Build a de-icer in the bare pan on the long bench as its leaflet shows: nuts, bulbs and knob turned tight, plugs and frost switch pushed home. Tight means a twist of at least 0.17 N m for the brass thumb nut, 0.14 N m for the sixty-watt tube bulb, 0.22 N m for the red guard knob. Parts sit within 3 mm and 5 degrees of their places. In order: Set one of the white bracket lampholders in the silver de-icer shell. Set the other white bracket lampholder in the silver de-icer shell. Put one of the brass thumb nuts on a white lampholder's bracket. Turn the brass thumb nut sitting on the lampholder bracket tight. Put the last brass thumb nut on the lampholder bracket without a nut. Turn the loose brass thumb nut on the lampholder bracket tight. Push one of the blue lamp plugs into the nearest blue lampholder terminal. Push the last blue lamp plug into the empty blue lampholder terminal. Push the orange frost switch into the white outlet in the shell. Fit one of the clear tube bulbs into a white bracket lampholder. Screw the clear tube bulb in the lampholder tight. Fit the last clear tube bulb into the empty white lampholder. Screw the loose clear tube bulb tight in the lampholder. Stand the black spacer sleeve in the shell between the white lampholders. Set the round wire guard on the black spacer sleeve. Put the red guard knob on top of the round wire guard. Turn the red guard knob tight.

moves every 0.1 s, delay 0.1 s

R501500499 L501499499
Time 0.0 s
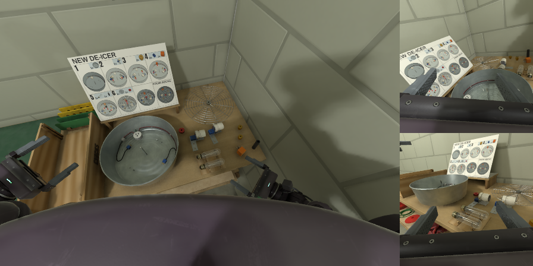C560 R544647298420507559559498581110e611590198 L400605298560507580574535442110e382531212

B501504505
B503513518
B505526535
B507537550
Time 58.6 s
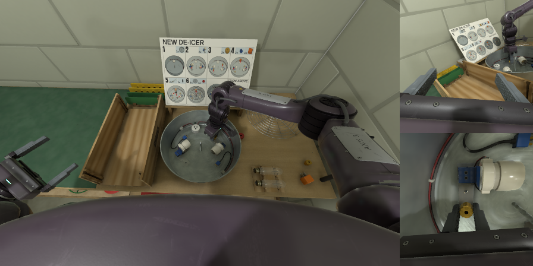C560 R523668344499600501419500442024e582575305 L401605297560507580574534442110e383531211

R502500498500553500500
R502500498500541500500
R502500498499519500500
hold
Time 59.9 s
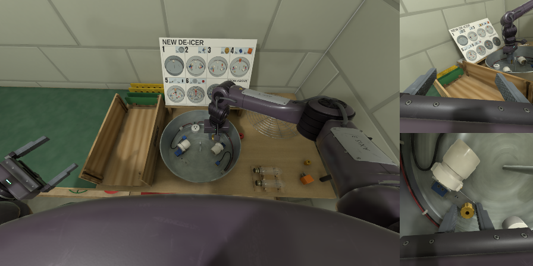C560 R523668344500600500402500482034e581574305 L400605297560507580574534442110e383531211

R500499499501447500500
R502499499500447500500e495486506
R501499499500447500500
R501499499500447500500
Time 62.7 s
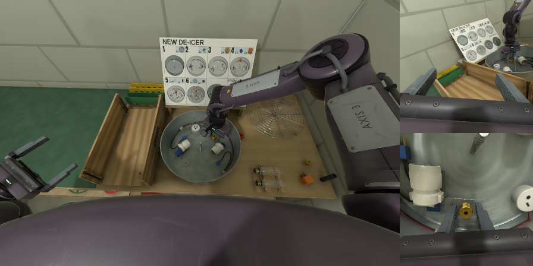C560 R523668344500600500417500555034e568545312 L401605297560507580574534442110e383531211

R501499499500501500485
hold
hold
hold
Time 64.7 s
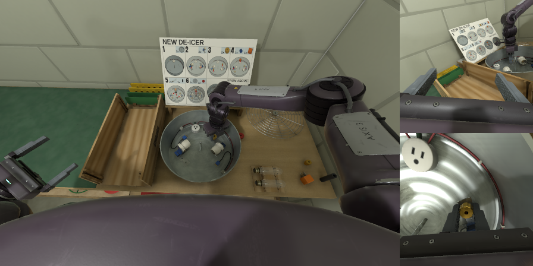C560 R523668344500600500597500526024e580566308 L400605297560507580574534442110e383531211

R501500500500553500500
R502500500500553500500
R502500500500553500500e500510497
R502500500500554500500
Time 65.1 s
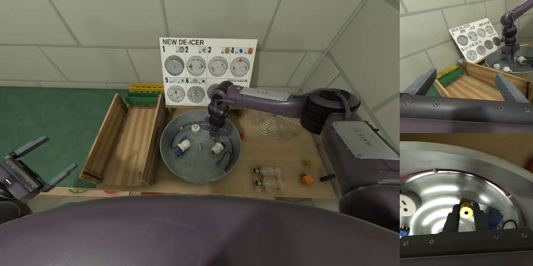C560 R523668344500600500585500447024e581572306 L400605297560507580574534442110e383531211

R502500499500554500500
R502500499500553500500e498504499
R502500499500553500500e497499501
R502500499500553500500e497498502
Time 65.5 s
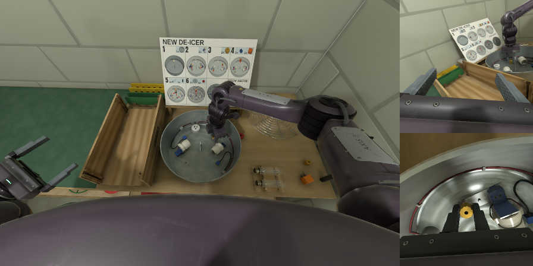C560 R523668344500600500518500402024e582575305 L401605297560507580574534442110e383531211

R502500499500553500500
R502500499500553500500e498502500
R502500499500553500500e497497502
R502500499500553500500e497499501
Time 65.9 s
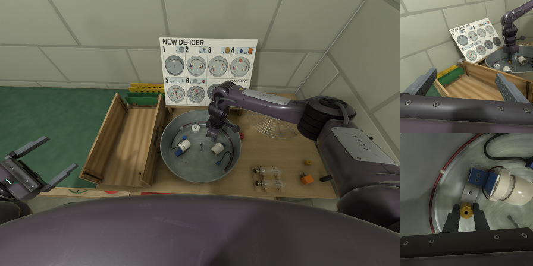C560 R523668344500600500440500420024e582575305 L401605297560507580574534442110e383531211

R502500499500553500500e497500501
R502500499500553500500e498501500
R502500499500550500500
R502500499500531500500
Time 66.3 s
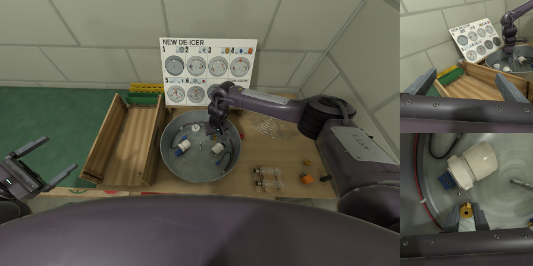C560 R523668344500600500401500489024e582576305 L401605297560507580574534442110e383531211

hold
hold
hold
R501500499500500501510
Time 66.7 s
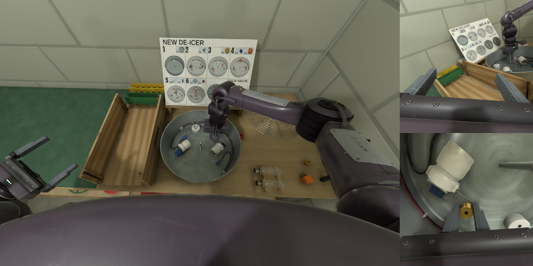C560 R523668344500600500400500507024e582577304 L401605297560507580574534442110e383531211

hold
R501500499500499500500
hold
hold
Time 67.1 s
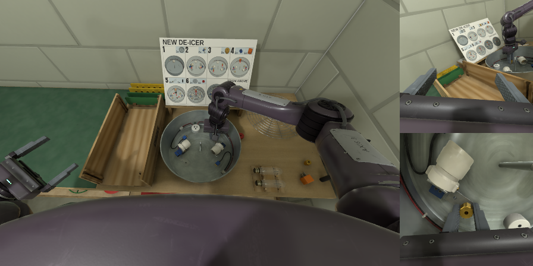C560 R523668344500600500400500507031e581577304 L401605297560507580574534442110e383531211

hold
R500499498500487500500
R500499498500466500500
R500499499500452500500e496487506
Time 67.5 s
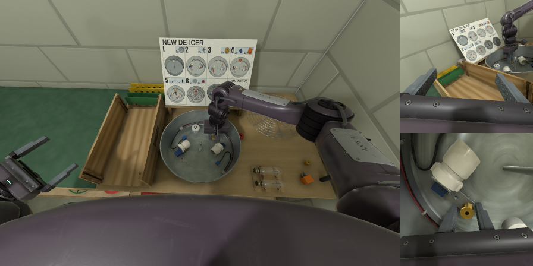C560 R523668344500600500402500482034e581576305 L400605297560507580574534442110e383531211

R501499499500447500500
R501499499500447500500
R501499499500447500500
R501499499500447501500e496485505
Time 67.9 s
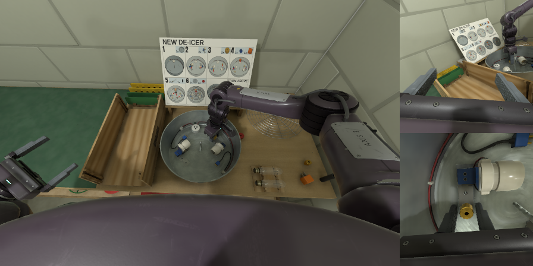C560 R523668344500600500446500416034e580570307 L400605297560507580574534442110e383531211

R501499499500446500500
R501499499500447500500
R501500499500447500500
R501499499501447500500e493483505
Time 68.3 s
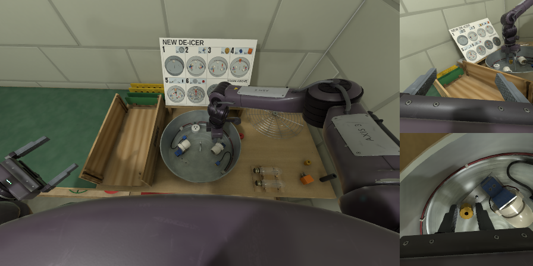C560 R523668344500600500525500403034e578564309 L400606297559507580574534442110e383531211

R501499499501447500500
R501499499500447500500
R501499499500447500500
R500499499500447500500
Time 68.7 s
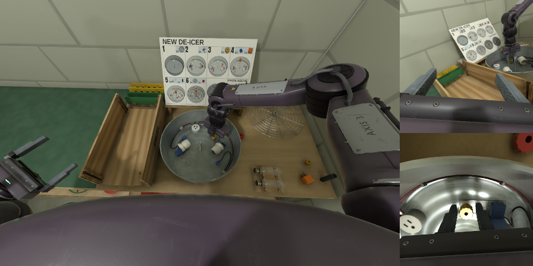C560 R523668344500600500588500453034e575556311 L400605297560507580574534442110e383531211

R500499499500447500500e487484503
R501499499500447500500e491490502
R501499499500447500500e496497501
R502500499500447501500e498498501
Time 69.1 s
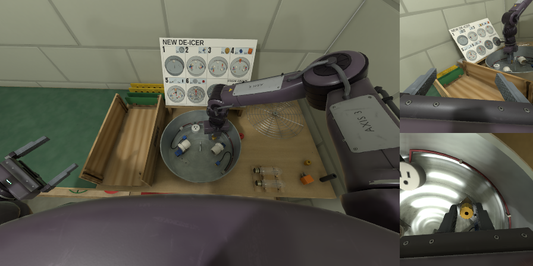C560 R523668344500600500595500532034e572551311 L400605297559507580574534442110e383531211

R502499499500447501500e499499501
R501499499500447500500e498502500
R500500498500447500500e497502501
R500499500501447500500e497499500
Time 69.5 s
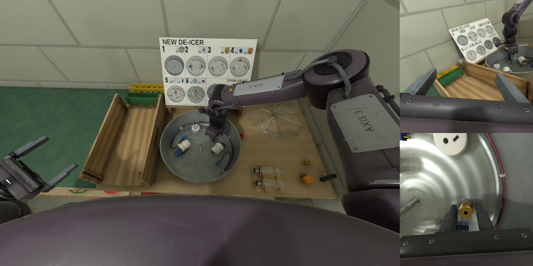C560 R523668343500600500541500591034e572551311 L400605297560507580574534442110e383531211

R501499499501447500500e498499501
R501499499500447500500e498501500
R501499499500447500500
R501500499500447500500e490490502
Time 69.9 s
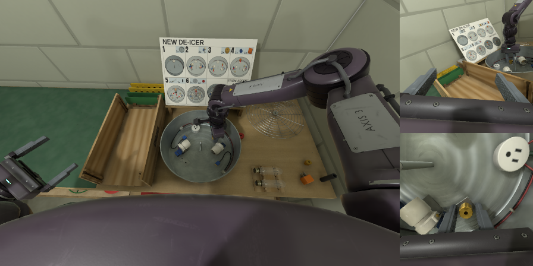C560 R523668344500600500461500592034e571550311 L400605297560507580574534442110e383531211

R501500499500447500500
R501499499500459500500
R501498499500481500500
hold
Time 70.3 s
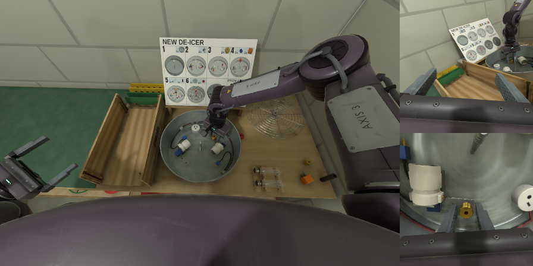C560 R523668344500600500417500555034e568546312 L401605297560507580574534442110e383531211

R501500499500500500500
R501500499500500500485
hold
hold
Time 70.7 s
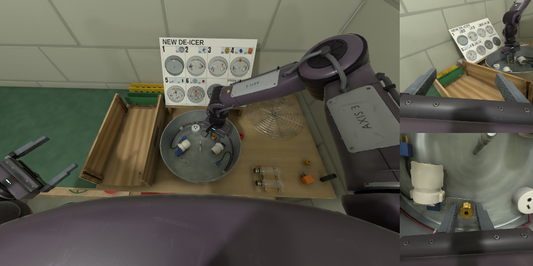C560 R523668344500600500416500555031e567546312 L400605297559507580574534442110e383531211

hold
hold
hold
R501499499500513500494
R501499499500534500500
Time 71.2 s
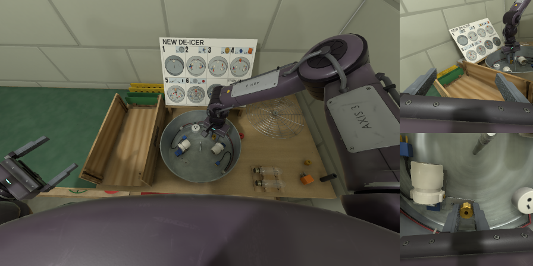C560 R523668344500600500421500562024e568546312 L400605297560507580574534442110e383531211

R501499499500548500500
R501499499500553500500
R501499499500553500500
R501499499500553500500
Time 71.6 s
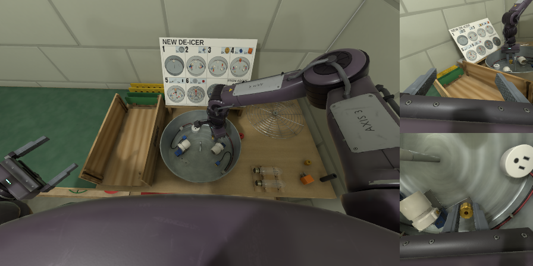C560 R523668343500600500487500599024e573553311 L400605297560507580574534442110e383531211

R501499499500553501500
R501499499500553501500
R501499500500553500500
R501499500500554500500
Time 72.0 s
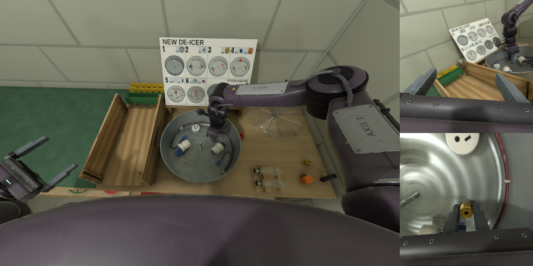C560 R523668343500600500564500577024e577561310 L400605297560507580574534442110e383531211

R501499500500554500500
R501499499500553500500
R501499499501553500500
R501499499500553500500
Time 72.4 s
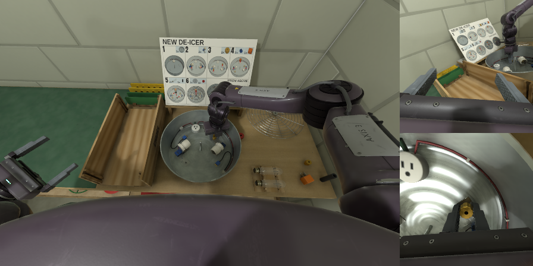C560 R523668343500600500600500505024e580567308 L400605297560507580574534442110e383531211

R501499499500553500500
R501499499500553500500e500510497
R501499499500553500500
R501499499500553500500
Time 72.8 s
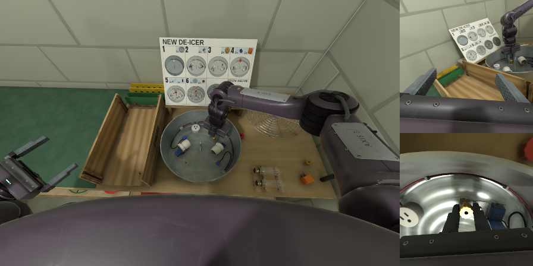C560 R523668343500600500571500430024e581573306 L400605297560507580574534442110e383531211

R501499499500553500500e499508497
R502499499500553500500e498502500
R502499499500553500500e498499501
R502499499500553500500e498501500
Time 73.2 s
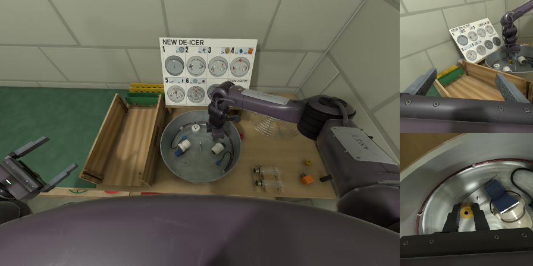C560 R523668344500600500497500400024e581575305 L401605297560507580574534442110e383531211

R502499499500553500500e497500501
R502499499500553500500e498500501
R502499498500553500500e498499501
R502499498500553500500e498501500
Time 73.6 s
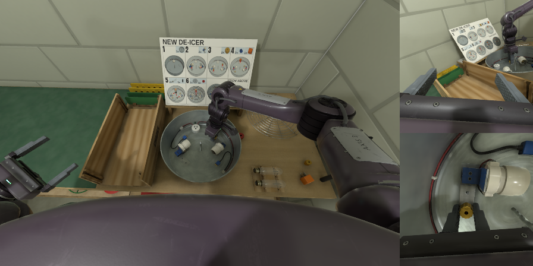C560 R523668344500600500425500434024e581575305 L401605297560507580574534442110e383531211

R501499498500553500500e497500501
R501499498500553500500
R501499498500541500500
R501499498500519500500
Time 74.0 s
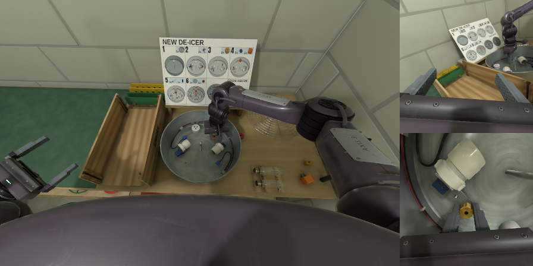C560 R523668344500600500400500502024e581577304 L400605297560507580574534442110e383531211

hold
hold
R501499498500500500510
hold
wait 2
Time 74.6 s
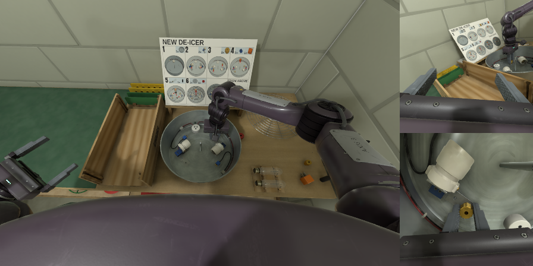C560 R523668344500600500400500506024e581578304 L400605297560507580574534442110e383531211

hold
hold
R501500500500496500500
R500500500500478500500e497492504
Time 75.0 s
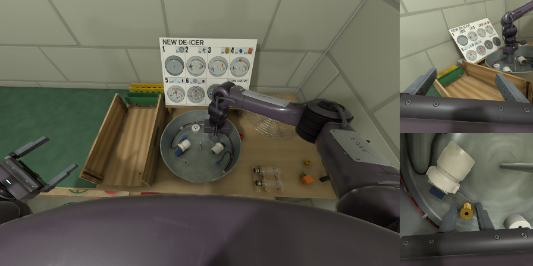C560 R523668344500600500400500504034e581577304 L400605297560507580574534442110e383531211

R500499499500458500500
R501499499500449500500
R501499499500447501500
R501499499500447501500e497486505
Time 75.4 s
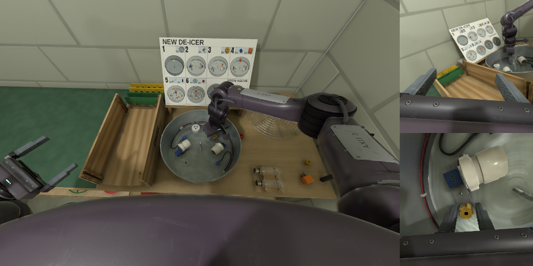C560 R523668344500600500423500436034e581572306 L400605297560507580574534442110e383531211

R501499499500448500500
R501499499501448500500
R501499499501447500500
R501499499500447500500e493485505
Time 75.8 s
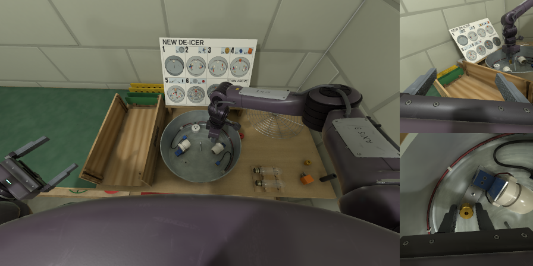C560 R523668344500600500493500400034e580567308 L400605297560507580574534442110e383531211

R500499499500448500500
R501499499500448500500
R501499499500447500500e491483504
R501499499501447500500
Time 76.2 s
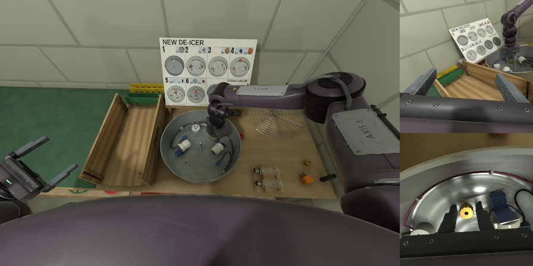C560 R523668344500600500568500427034e577560310 L400605297560507580574534442110e383531211

R501499499501448500500
R501499499500448500500
R501499499500447500500
R500499499500447500500e491492502
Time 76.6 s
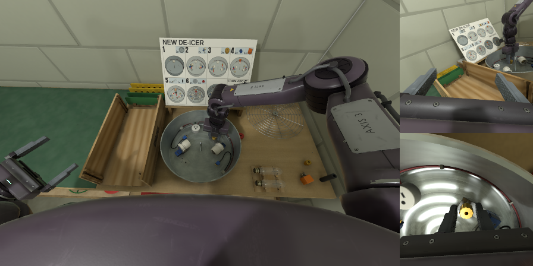C560 R523668344500600500600500499034e573553311 L400606297560507580574534442110e383531211

R501499499500451500500
R501500499500471500500e497500500
R501499499500490501500
hold
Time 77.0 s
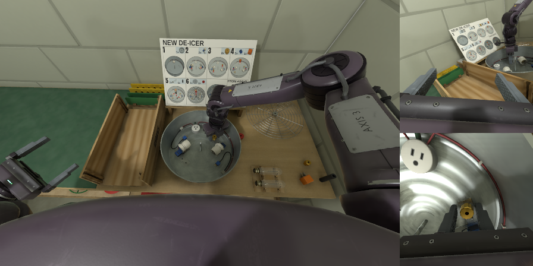C560 R523669344500600500589500545034e572553311 L401606297559507580574534442110e383532212

R501500499500500500485
hold
hold
hold
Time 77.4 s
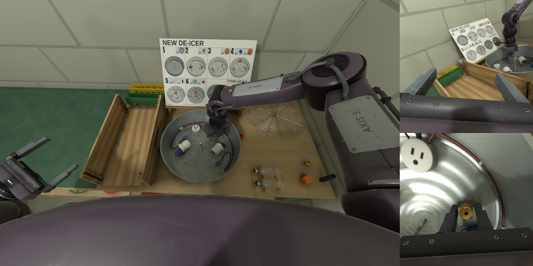C560 R523669344500600500589500545024e572553311 L400606297559507580574534442110e383532212

hold
hold
R501499499501504500494
R501499499501523500500
R501499499500544500500
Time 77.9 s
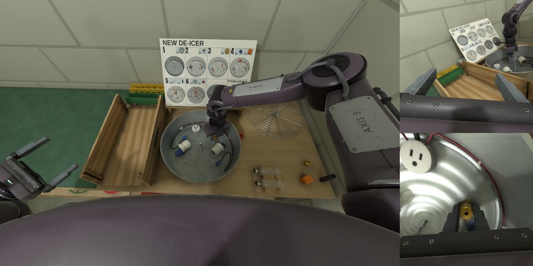C560 R523669344500600500595500530024e573554311 L400606297560507580574534442110e383532211

R501499499500552500500
R501499499500553500500
R500499499500554500500e505514497
R500499499500554500500
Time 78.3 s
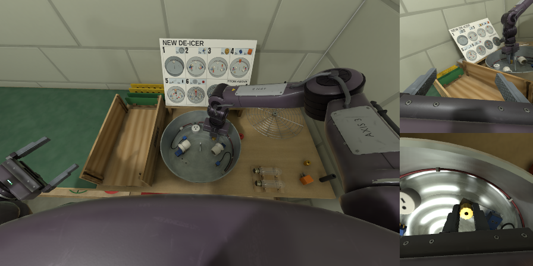C560 R523669344500600500587500451024e577561310 L400606297560507580574534442110e383531211

R500499499500553501500
R500499499500553501500
R500499499500554500500e501513497
R500499499500554500500
